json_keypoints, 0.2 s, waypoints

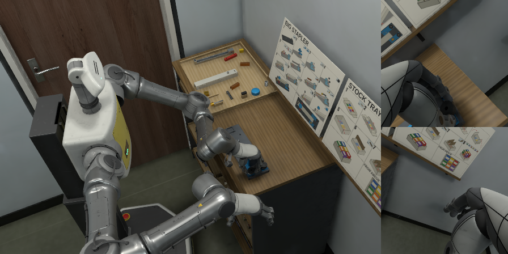R 532 -422 253, 0 0 -100, 100 -1 0, 104, tips 9 -10 133, 25 112 135, 7 113 135, -11 113 131. L 598 -93 61, 1 -2 -100, -99 -15 -1, 19, tips 15 -31 134, 25 -66 136, 7 -67 135, -11 -46 61. Base. Camera 442 -1110 1428, -3 69 -72, 99 -9 -13
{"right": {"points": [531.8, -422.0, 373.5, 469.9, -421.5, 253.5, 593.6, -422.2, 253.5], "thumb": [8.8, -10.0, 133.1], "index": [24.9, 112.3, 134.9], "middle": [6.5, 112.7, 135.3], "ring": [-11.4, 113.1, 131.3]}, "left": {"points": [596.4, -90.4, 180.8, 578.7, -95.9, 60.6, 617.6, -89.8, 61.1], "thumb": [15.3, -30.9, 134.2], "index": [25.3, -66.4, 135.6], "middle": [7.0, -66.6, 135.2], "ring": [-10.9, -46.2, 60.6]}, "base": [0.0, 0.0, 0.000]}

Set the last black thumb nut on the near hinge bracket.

{"right": {"points": [532.1, -421.4, 373.5, 470.2, -421.5, 253.5, 593.9, -421.5, 253.4]}, "left": {"points": [593.5, -83.9, 179.8, 583.1, -88.5, 59.7, 607.1, -84.6, 59.9], "thumb": [17.3, -43.0, 131.2], "index": [24.0, -56.4, 132.6], "middle": [6.9, -63.6, 134.3], "ring": [-10.9, -46.3, 60.5]}, "base": [-0.2, 0.1, 0.001]}
